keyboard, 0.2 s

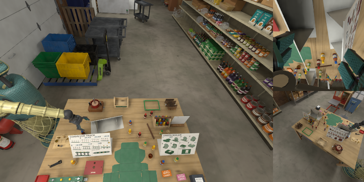R -467 1182 547, 44 90 1, 22 -12 97, 99. Base. Camera 1518, 4 75 66, 100 -6 0

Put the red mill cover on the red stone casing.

> d11 s32 i7 e14 l2
